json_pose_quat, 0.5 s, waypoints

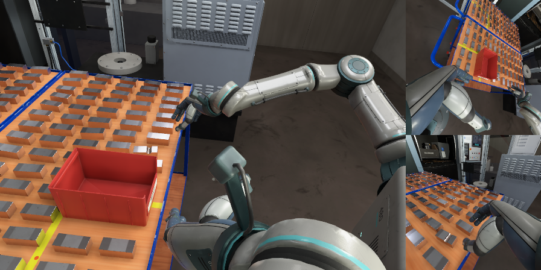R 685 -164 1031, 45 37 -82, 66 -75 2, 40, tips 15 20 122, 24 75 123, 6 75 123, -9 31 78, -18 32 71. L 389 200 1239, 26 -89 -37, -62 -45 64, 93, tips 15 10 122, 21 -103 119, 4 -105 123, -13 -106 119, -28 -102 98. Camera 297 417 1539, 35 -70 -62, -86 -50 8
{"right": {"position": [0.685, -0.164, 1.031], "rotation": [0.097, -0.890, -0.341, -0.288], "gripper": 0.040, "thumb": [0.015, 0.020, 0.122], "index": [0.024, 0.075, 0.123], "middle": [0.006, 0.075, 0.123], "ring": [-0.009, 0.031, 0.078], "little": [-0.018, 0.032, 0.071]}, "left": {"position": [0.389, 0.200, 1.239], "rotation": [0.478, 0.801, -0.213, 0.290], "gripper": 0.093, "thumb": [0.015, 0.010, 0.122], "index": [0.021, -0.103, 0.119], "middle": [0.004, -0.105, 0.123], "ring": [-0.013, -0.106, 0.119], "little": [-0.028, -0.102, 0.098]}}

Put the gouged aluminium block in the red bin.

{"right": {"position": [0.761, -0.109, 0.939], "rotation": [0.081, -0.921, -0.286, -0.252], "ring": [-0.009, 0.031, 0.077]}, "left": {"rotation": [0.479, 0.801, -0.214, 0.290]}}
